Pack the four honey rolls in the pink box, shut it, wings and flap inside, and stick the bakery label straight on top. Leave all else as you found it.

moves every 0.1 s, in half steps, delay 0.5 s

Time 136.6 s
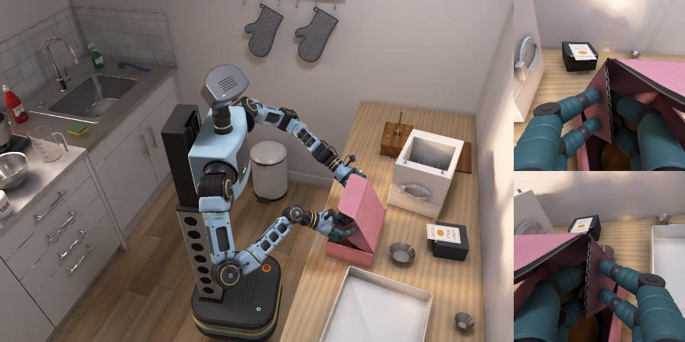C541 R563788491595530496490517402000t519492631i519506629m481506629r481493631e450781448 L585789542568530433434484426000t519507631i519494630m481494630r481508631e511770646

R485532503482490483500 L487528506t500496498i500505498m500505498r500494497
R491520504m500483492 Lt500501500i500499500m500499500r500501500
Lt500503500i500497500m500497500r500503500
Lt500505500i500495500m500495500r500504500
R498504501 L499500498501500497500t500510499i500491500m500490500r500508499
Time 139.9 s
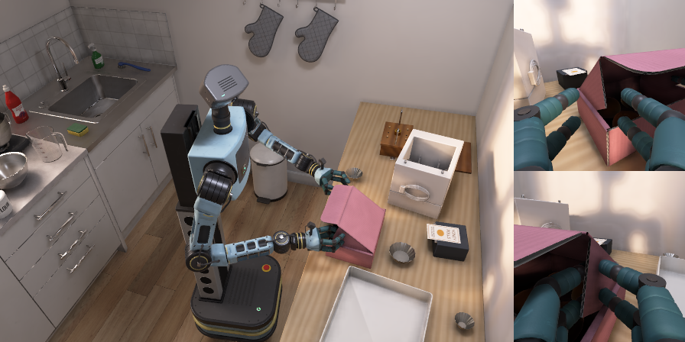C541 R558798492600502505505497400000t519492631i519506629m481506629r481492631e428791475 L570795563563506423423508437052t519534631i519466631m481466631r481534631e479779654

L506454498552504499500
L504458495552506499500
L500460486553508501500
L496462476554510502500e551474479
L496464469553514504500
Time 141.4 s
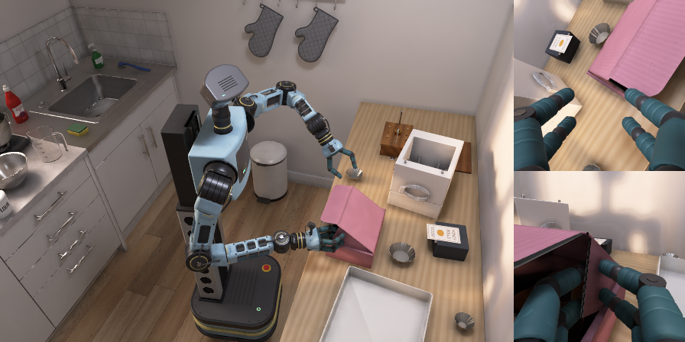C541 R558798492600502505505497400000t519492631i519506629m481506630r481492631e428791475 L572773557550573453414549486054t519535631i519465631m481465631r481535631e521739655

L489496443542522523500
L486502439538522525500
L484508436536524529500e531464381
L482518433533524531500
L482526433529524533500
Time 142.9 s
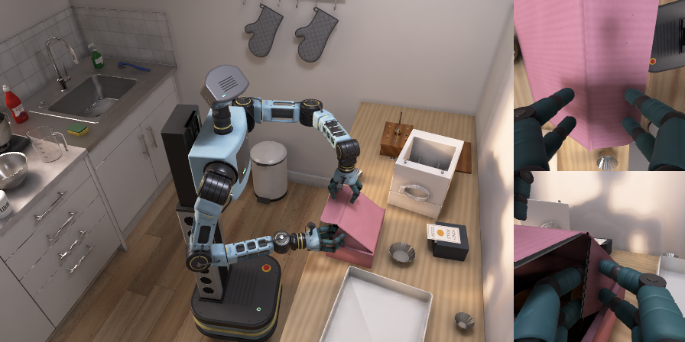C541 R558798492600502505505497400000t519492631i519506629m481506629r481492631e428791475 L565780529502600499409502542054t519535631i519465631m481465631r481535631e540731601

Rt500501500i500501500m500499500r500499500 L497504499500498500500
Rt500498500i500502500m500502500r500498500 L497508499
Rt500496500i500504500m500504500r500496500 L496512501
Rt500491499i500510500m500510500r500492499 L496512501500498500500
Rt500490499i500512501m500512501r500491499 L497514502500496500500
R486498507t500494500i500508501m500508501r500494500 L497510502
R461498517e459494544 Lt500501500
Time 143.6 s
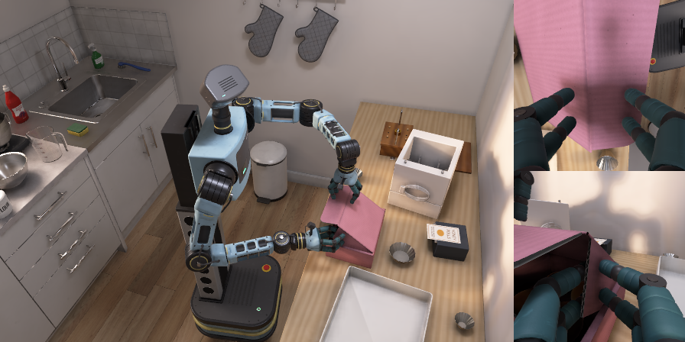C541 R558798492600502505505496400000t519491631i519507629m481506630r481490631e428791475 L565780529502600500409502541054t519535631i519465631m481465631r481535631e540732601

R435496521e433486576 L498502501
R416494522
R410490495t500496500i500505500m500505500r500496500
R411484453500500500500e416450522
R443472420504498507500
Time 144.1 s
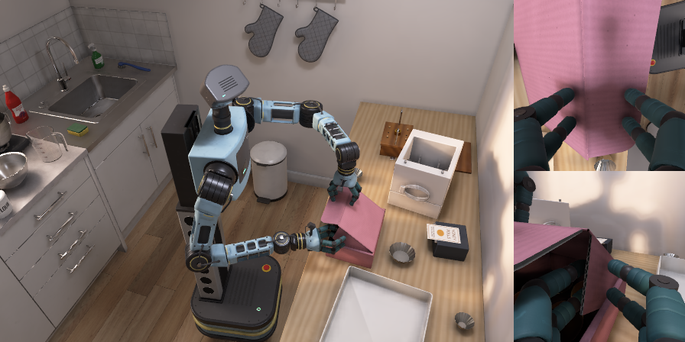C541 R557799492600502506506496400021t519481631i519518630m481517630r481481631e426791476 L565783528501600500408501540054t519535631i519465631m481465631r481535631e540733601

R491460407512496514500
R544452411518492524500e564442256 L499500498
R585450422523492531500e618426251
R608454435525490538500e653410281 Lt500500499
R618460450526492543500e666406330
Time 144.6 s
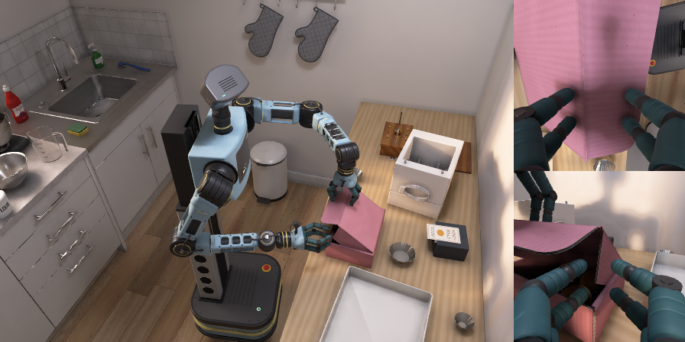C541 R540797489600503506506497400029t519477631i519523630m481522631r481478631e409784485 L565783529501600500408501540055t519536631i519465631m481465631r481535631e540733601

R622466463525494546500e666410378
R620474475523496549500e662422419
R618480487521496551500e658444456 Lt500500501
R616486502521496551500
R614490520520496549500
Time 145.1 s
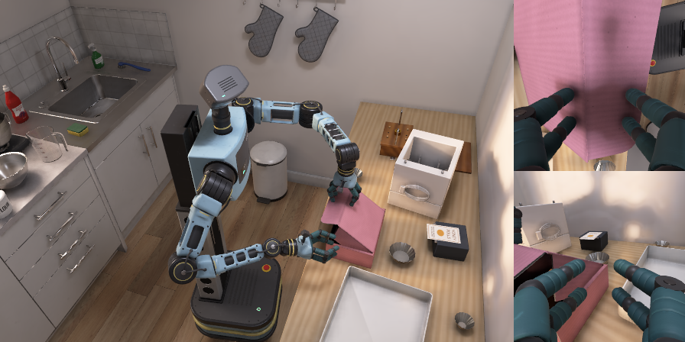C541 R555789475597521515512514402030t519477631i519523630m481523631r481477631e430770441 L565783528501600500408501540055t519536631i519465631m481465631r481536631e540733601

R614496542519496550500
R613500562517498551500
R609506581515500552500 Lt500499500
R605512596513502552500
R598518612510504551500
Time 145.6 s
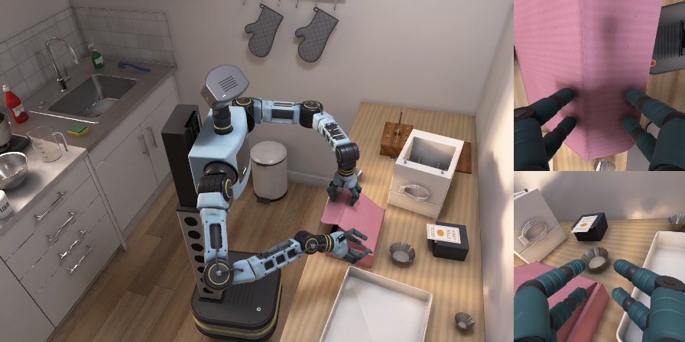C541 R576786471586546521506531405030t519477631i519523630m481523631r481477631e460761432 L565783528501600500408501539055t519536631i519465631m481465631r481536631e540733601

R588528622508506548500 L498502501498500497500
R563546617505506540500 L501510502495500489500
R537564600501506531500 L503518501491500479500
R510580570499504517500e538498568 L504524499487500470500
R494586545 L506526498485500462500
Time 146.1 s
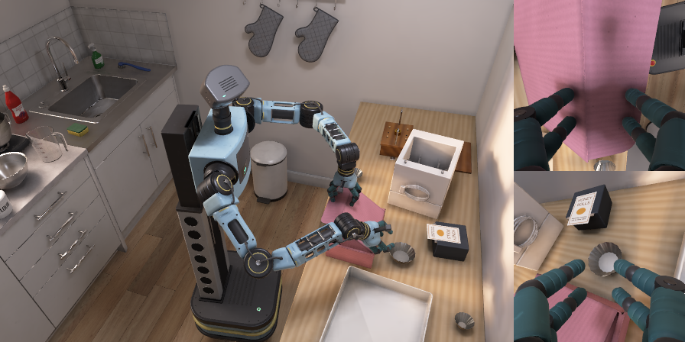C541 R600789484563572528491542410030t519477631i519523630m481523631r481477631e492762449 L565783528501600500408501540055t519536631i519465631m481465631r481536631e540733601

R485582524 L508526497482500459500
R484570513 L511524495481500457500e499508539
R490544507500500500500 L513524494481500457500t500498499e499508534
L511522495480502458500
Ri500500501m500501501 L509522496483502463500
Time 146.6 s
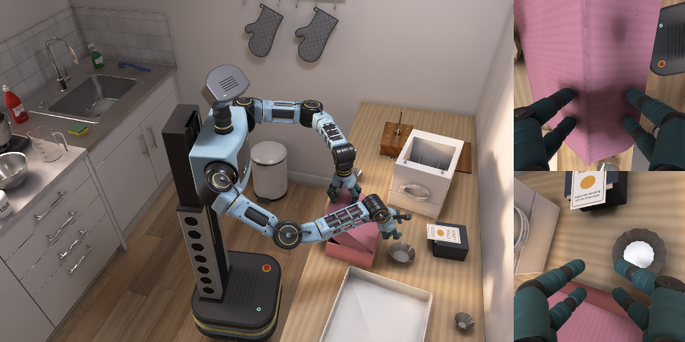C541 R607801501548583527480541411030t519477631i519523630m481523631r481477631e506759467 L566786528515599494409516539055t519536631i519465631m481464631r481536631e540734606

L508522497485502469500
R496510505 L505524497491500479500
L502528499t500498501
L497530502
Rr500501500 L495530503
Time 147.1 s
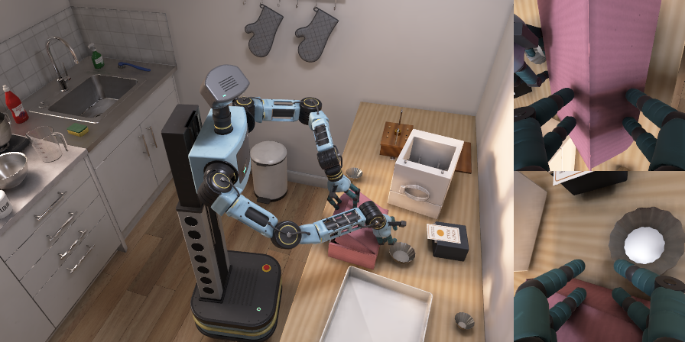C541 R606809502548583527479541411030t519477631i519523631m481523631r481476631e505762468 L569791527542589482418546535055t519536630i519465631m481464631r481536631e540736613

L492530506499500498500
L491528504r500499500
L493522504
Rm500499499 Lt499500500r500499500
Lm500503500r500501500
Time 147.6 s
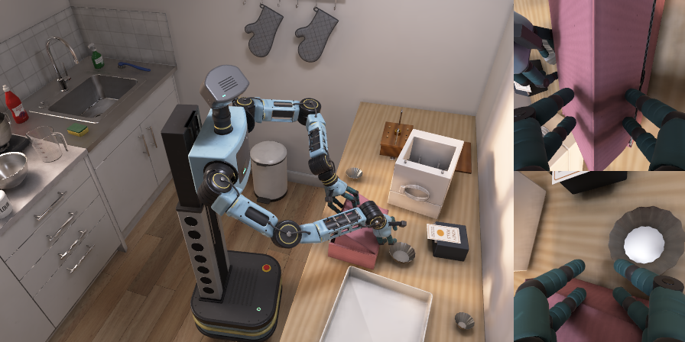C541 R606809503548584527479541411030t519477631i519524631m481524631r481476631e506762469 L569795527550584479423554534054t519535631i519465631m481464631r481536631e539739614

Rr500502500 Lt500501500i500505500m500505500r500501500
Li500506500m500506500
Li500507500m500507500
L501504502t500498500i500504500m500504500r500498500
Rm500500501 L503498501502500503500t500495500i500508500m500508500r500492500
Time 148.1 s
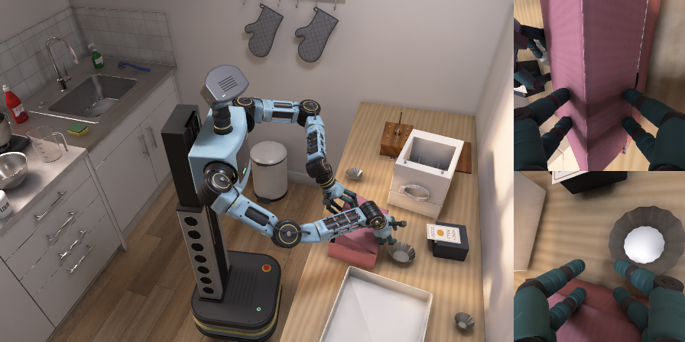C541 R606809503548584527479541411030t519477631i519523631m481523631r481476631e506761469 L568798527551583478424556533057t518534631i519461631m481460631r481535631e539741615

L506490498502502503500t500494499i500510500m500510500r500490499
L508484497t500494499r500492499
L508480497501502502500t500496499i500507499m500507499r500495499
Rr500502501 L509478496t500499500i500502500m500502500r500498500
L511482495500502500500i500499500m500499500r500499500e502486496
L516490492t500501500i500498500m500498500r500501500e502490489
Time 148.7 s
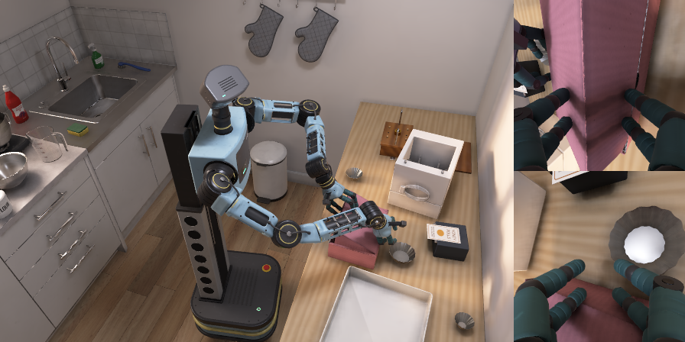C541 R606809503548584527479541411030t519477631i519523631m481523631r481477631e506762469 L568797527550583478424555534054t518533631i519463631m481463631r481533631e539741615

L516496492
L511500495i500498500m500498500
Rm500499499 L506500498m500498500
Rr500501499 Li500498500r500499500
Lt500500501
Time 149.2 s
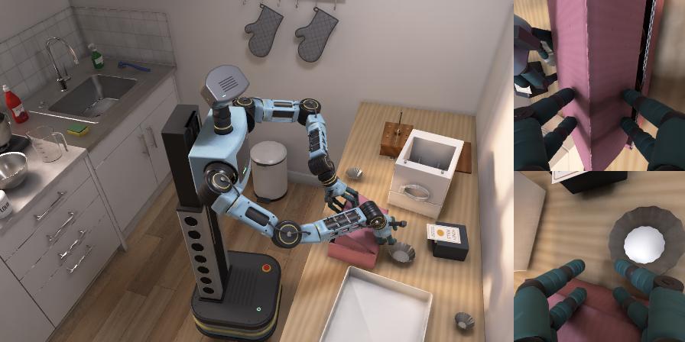C541 R606809503548584527479541411030t519477631i519523631m481523632r481477632e506761469 L570794526550584478424554535052t518533631i519465631m481465631r481533631e539739614

Lm500499500r500499500
L500502500
L498508501t500498500i500501500m500501500r500498500
L495514503t500497499i500502500m500502500r500496500
L493520504i500503500m500503500
Rm500500501 L492522506t500498500i500502500m500502500
L492524506i500501500m500500501r500499500
L492522506t500500501i500499500m500499500
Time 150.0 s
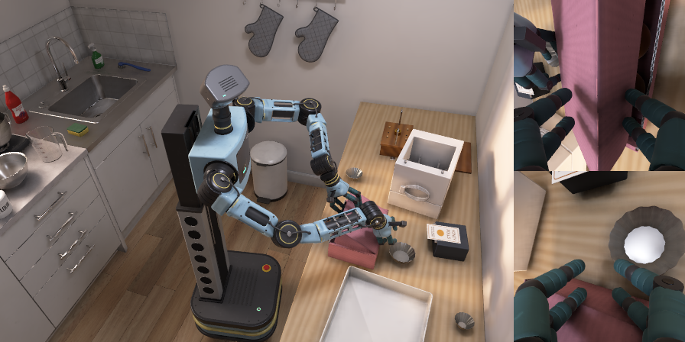C541 R606809503547584527479540411030t519477631i519523631m481523631r481477631e506761469 L571794525549584477424554535056t518535631i519462631m481463631r481536631e539738614

L493518504r501500500
L497510502i500499500m500499500
Lt500500499r501500500
hold
hold
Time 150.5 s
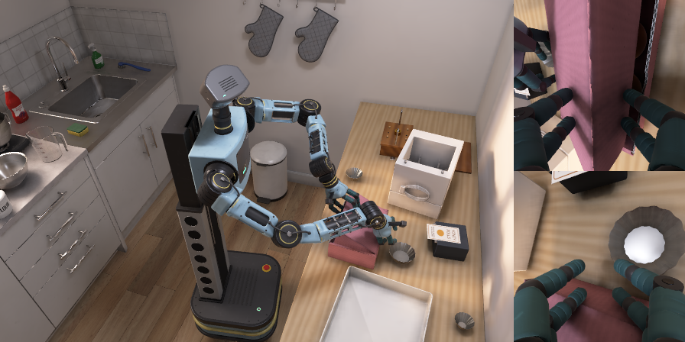C541 R606809503548584527479540411030t519477631i519523631m481523631r481477631e506761469 L570798526550584477424555535054t518534631i519463631m481463631r481534631e539740614

Lt500498500i500502500m500503500r500498500
Rm500499499 Lt500497500i500504500m500504500r500496500
R498502501 L497502502503500505500t500499500i500502500m500502500r500498500
R505494497501502497500 L490502507507500514500t500501500i500499500m500499500r500501500
R514484493 L485506510510500522500t500503500i500497500m500497500r500503500
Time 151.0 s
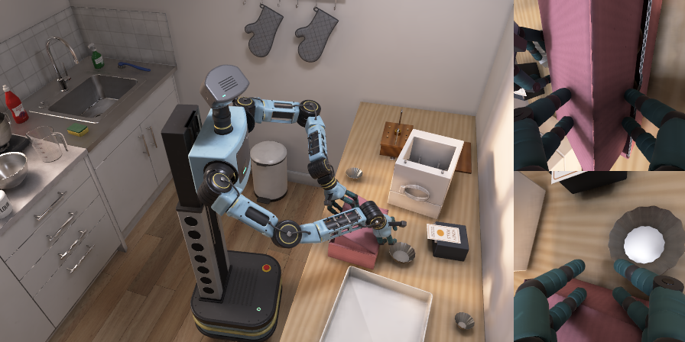C541 R606809503547584527479540411030t519477631i519523631m481523632r481477631e506761469 L569799526550584477424555535057t518535631i519462631m481462631r481535631e539741614

R521472488501504497500 L481510510512498526500t500505500i500496500m500496500r500505500
R521458488m500501500 L481520510509500521500t500507500i500495500m500495500r500507500
R514448493r500499500 L484532508506500513500
R508438494 L488540508m500498500e498512497
R505430497t500501500i500498499r500501500 L492544506
R504430495499498498500i500496499m500498500r500503500 L495540503m500501500
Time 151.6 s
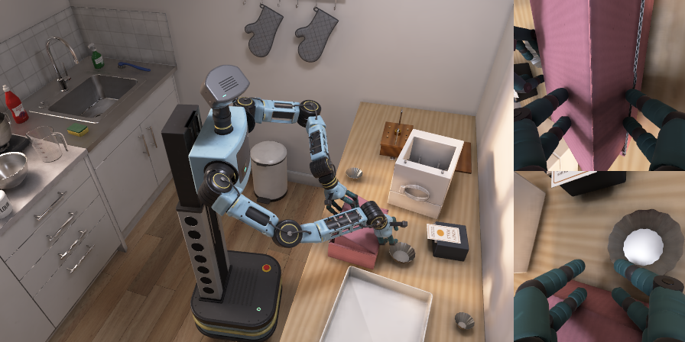C541 R609807501548583527478541411030t519477631i519523631m481522631r481478631e507760469 L567800527541589482419545537066t518538631i519456631m481456631r481538631e539741614

R503436493495496496500t500506498i500488496m500490497r500511497 L497536502
R500452493490492492500t500502500i500497500m500497500r500503500 L498526501i500502501
R498472489487490487500t500507498i500490497m500490497r500510497
R494488487483488485500t500498501i500503501m500503501r500498501 L498490501i500502501m500501501
R494498487483486485500t500503500i500495499m500495499r500506499 L497458502t500498501m500503501r500498501
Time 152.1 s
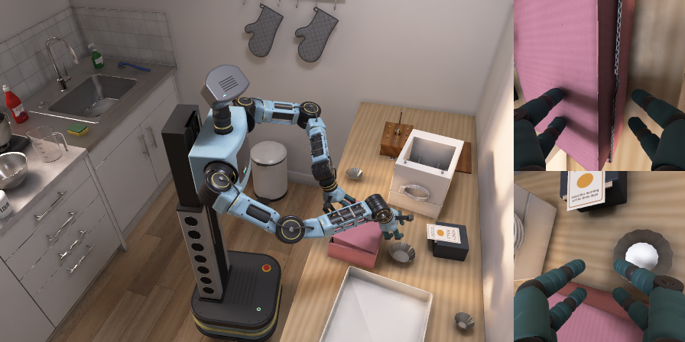C541 R611796500549583526478541411028t519478631i519522631m481523631r481478631e509756469 L565806528538591483417541538073t518542631i519453631m481453631r481543631e539743613

R491502487483486485500t500498502i500505502m500504502r500495502 L499428510498496501500t500487500i500512500m500513500r500487500
R491504487483486485500 L503410519494490502500m500511500r500488500
R490504485481486486500 L513416537488480503500t500488500i500511500m500511500r500489500e501464545
R490506485480488487500 L521436553483470507500t500488500i500512500m500512500r500488500
R491506487480488487500e487502480 L531460566478462507500t500489500i500512500m500512500r500488500
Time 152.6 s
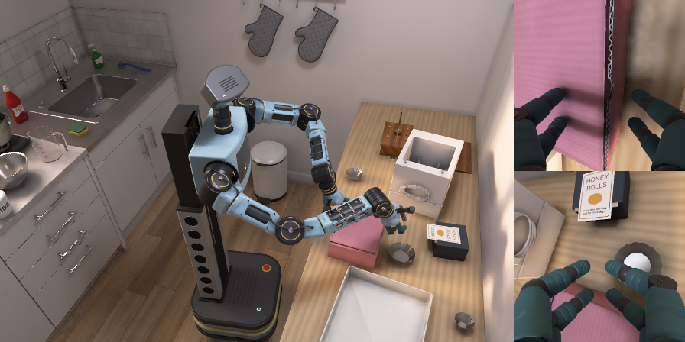C541 R611790497554581522488533406016t519482630i519514629m481516629r481486630e508755465 L565806528537591483417541538070t518541631i519455632m481455631r481542631e539743613

R491506487480488487500 L535478571477458508500t500495500i500512500m500512500r500493500
R490506485480488487500 L536486569475456509500t500496500i500506499m500506499r500494499
R490506485478488488500 L536490569475456509500i500506500m500506500r500496500
R489504483479488490500 L537492567476456511500i500505499m500504499r500495499
R489504483477488491500 L537492567476458511500t500493498i500511497m500511497r500489497
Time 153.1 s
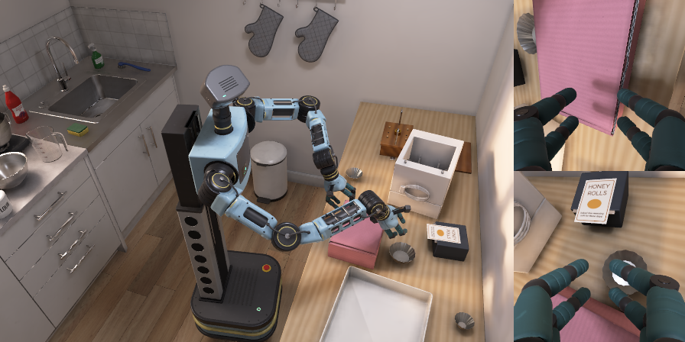C541 R610791494559579517498523403022t519481632i519519631m481519631r481481631e504757461 L568793535537591481412541523035t518523631i519471632m481471632r481525631e538738622

R489502483477488491500 L537494567476458511500t501500500i500502500m500502500r500500501
R491502482477488491500 L537492564474458512500t500502501r500502501
R491500482477488491500 L537492564474456512500
R490500481476490492500 L539492563476456514500
R490498481476490492500 L539492563477456513500e476496540
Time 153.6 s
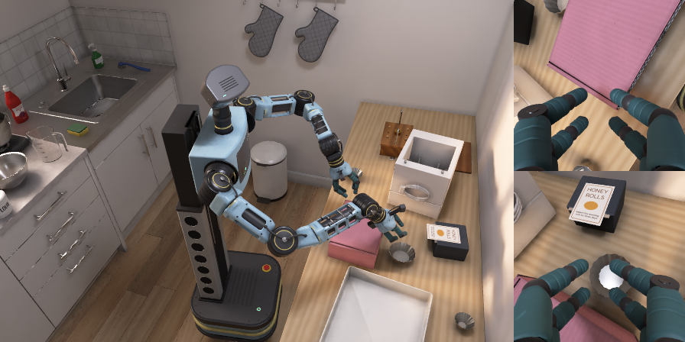C541 R608793491565576510509506401022t519481632i519519631m481519631r481481631e502757457 L577791550537590476407535486016t518516630i519484630m481483630r481515630e534739635

R488498482477490494500 L539490563476458514500i500499500m500499500
R490498481477490494500 L539488563476458514500
R488496482478490495500 L540488564477458515500
R491496482481492496500 L536488562478460514500
R491496487484494498500 L533488557482464512500
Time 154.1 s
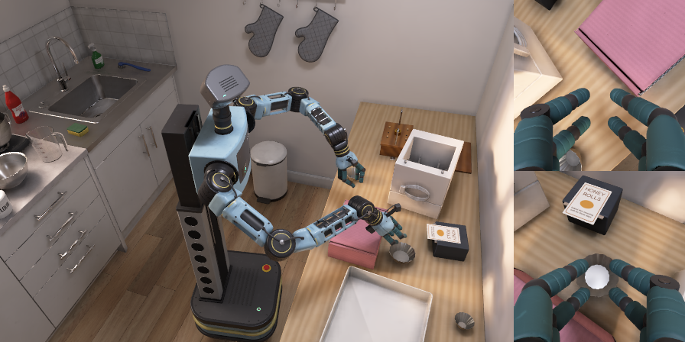C541 R607793487568573503516489402022t519481632i519519631m481519631r481481631e499758454 L584790563537589472414521454021t518519632i519482631m481482631r481518631e528740645

R493496490489496498500 L522490541487474509500
L514494524492484506500
hold
hold
hold
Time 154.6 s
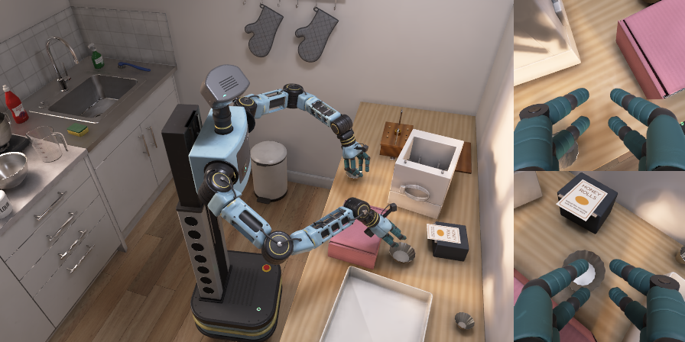C541 R605792484570571498521476405022t519481632i519519631m481519631r481481631e497757451 L592788575537588468428505430022t518519632i519481631m481481631r481518631e524739651

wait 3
R496500498
hold
hold
R499498498
hold
hold
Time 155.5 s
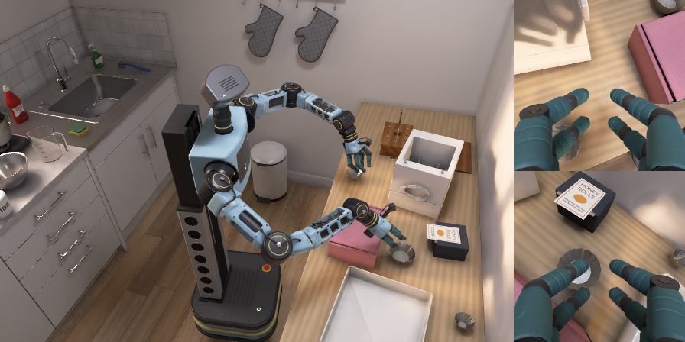C541 R605792483571571497522474406022t519481632i519519631m481519631r481481631e497757451 L594787577537587468432501427022t518519632i519481631m481481631r481518631e523739653

hold
B504504506
B513512521
B524522539
B530528549
B528527546
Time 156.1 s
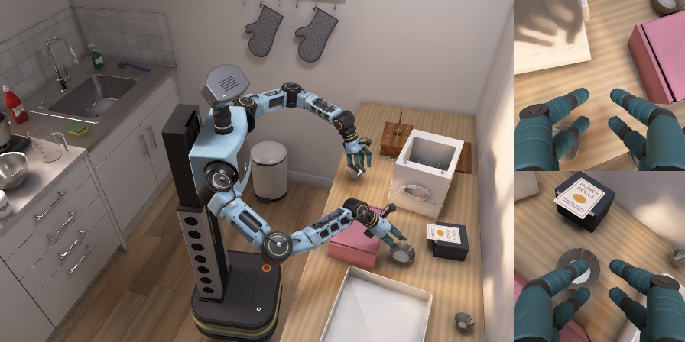C541 R605792483571571497522474406022t519481632i519519631m481519631r481481631e497757451 L594787577537587468432501427022t518519632i519481631m481481631r481518631e523739653

B520518531
hold
hold
hold
hold
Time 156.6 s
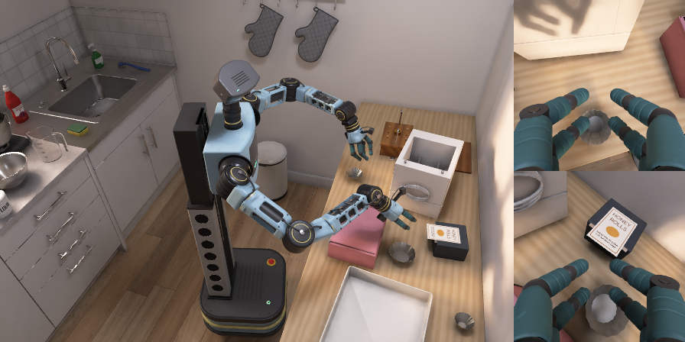C541 R626793512570571506534474409022t519481632i519519631m481519631r481481631e522757467 L603788604540588472442501419022t518519632i519481631m481481631r481519631e522740670

hold
hold
hold
hold
hold
